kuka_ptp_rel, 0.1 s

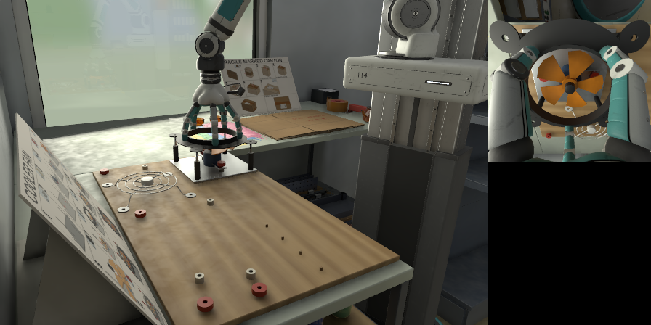R joints 55 41 106 0 32 -76, 357 -417 941, 0 0 -100, 93 36 0, 149, tips 0 -83 148, 78 -26 147, 49 66 147, -49 67 147, -78 -26 147. Torso joints 809. Base. Camera 1072 445 1243, -66 -67 -33, -71 70 1

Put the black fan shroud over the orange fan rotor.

PTP_REL {A1 0.01, A2 0.29, A3 -0.11, A4 0.00, A5 -0.17, A6 -0.02}
GRIP(134.7)
